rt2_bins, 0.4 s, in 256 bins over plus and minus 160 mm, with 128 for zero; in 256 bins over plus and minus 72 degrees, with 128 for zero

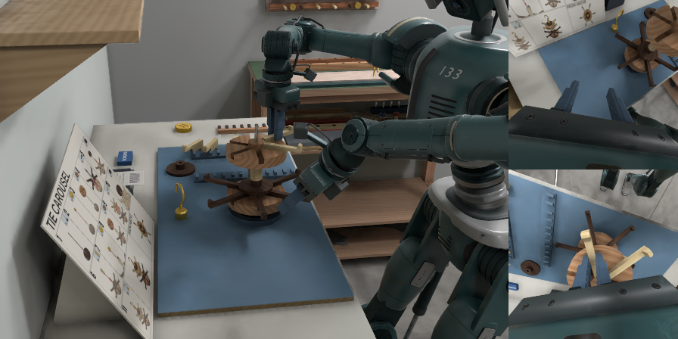R 397 -191 203, 1 1 -100, -41 91 0, 11. L 446 112 196, 43 -47 -78, -74 -67 -1, 52. Base. Camera 759 1068 756, -22 -87 -44, -97 24 1

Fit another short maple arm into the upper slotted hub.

0 128 128 127 128 128 128 194 128 128 128 128 128 128 133 128 128 128
